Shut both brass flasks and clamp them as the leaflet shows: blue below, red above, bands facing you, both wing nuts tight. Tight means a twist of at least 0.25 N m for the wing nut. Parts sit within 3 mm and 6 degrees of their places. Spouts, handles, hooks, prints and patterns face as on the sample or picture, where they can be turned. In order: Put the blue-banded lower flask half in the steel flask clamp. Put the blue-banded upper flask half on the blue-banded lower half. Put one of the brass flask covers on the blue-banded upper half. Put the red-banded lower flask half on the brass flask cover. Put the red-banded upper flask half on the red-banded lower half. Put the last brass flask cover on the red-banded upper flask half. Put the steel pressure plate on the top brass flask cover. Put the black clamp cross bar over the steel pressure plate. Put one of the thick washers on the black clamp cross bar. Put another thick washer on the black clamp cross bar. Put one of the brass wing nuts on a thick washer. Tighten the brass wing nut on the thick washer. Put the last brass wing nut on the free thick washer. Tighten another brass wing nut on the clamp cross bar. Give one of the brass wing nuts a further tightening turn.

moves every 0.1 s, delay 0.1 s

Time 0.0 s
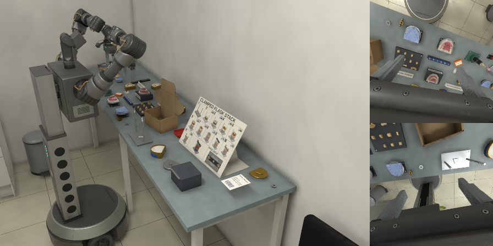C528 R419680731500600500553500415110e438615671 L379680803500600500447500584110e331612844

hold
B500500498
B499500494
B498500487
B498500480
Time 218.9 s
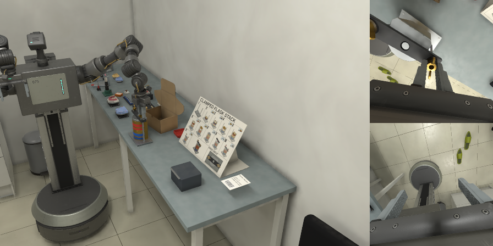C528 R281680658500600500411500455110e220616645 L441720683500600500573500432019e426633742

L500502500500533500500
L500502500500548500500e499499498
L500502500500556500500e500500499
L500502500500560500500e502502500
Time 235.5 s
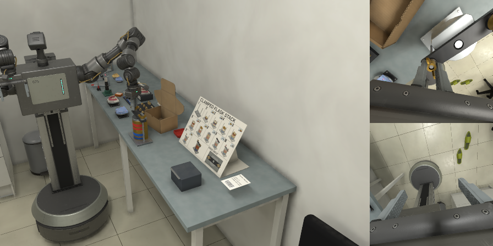C528 R281680658500600500411500455110e220616645 L426722712500600500466500406018e427628770

hold
hold
L500500500500499500538
hold
hold
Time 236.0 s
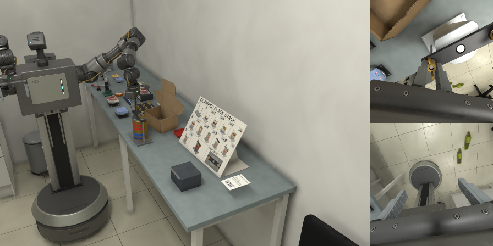C528 R281680658500600500411500455110e220616645 L426722712500600500474500403018e427628770

hold
hold
hold
L500495500
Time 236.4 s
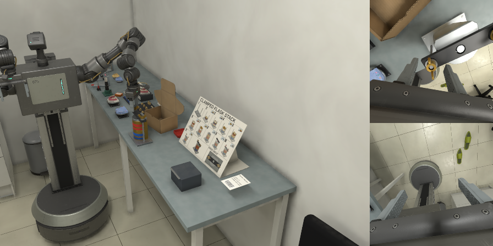C528 R281680658500600500411500455110e220616645 L426722712500600500475500403056e427628770

L500485500
L500472500
L499461500
L499456501
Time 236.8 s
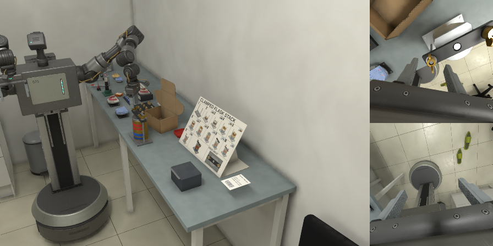C528 R281680658500600500411500455110e220616645 L427714712500600500475500403056e425626771

L499455500
L500461500
L500471499
L500483500
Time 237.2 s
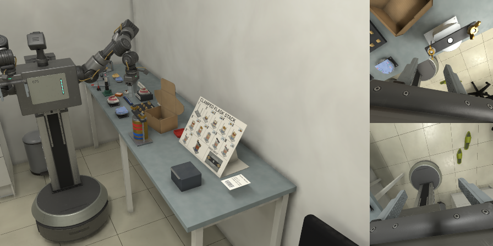C528 R281680658500600500411500455110e220616645 L426697712500600500475500403056e417617774

L500492500
hold
hold
hold
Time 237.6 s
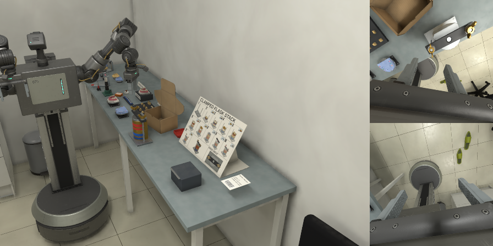C528 R281680658500600500411500455110e220616645 L426694712500600500475500403056e415615774

hold
hold
hold
hold
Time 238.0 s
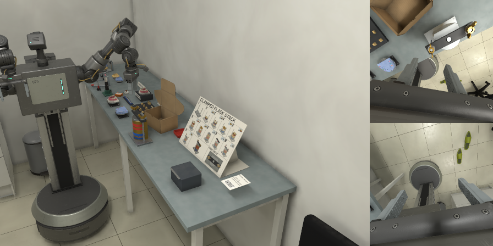C528 R281680658500600500411500455110e220616645 L426694712500600500475500403056e415615774

hold
hold
hold
hold
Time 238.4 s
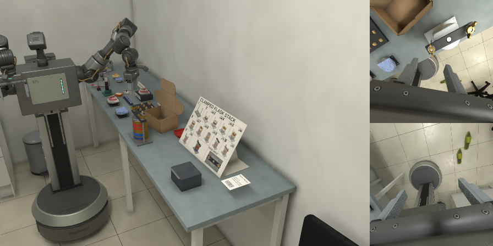C528 R281680658500600500411500455110e220616645 L426694712500600500475500403056e415615774

done
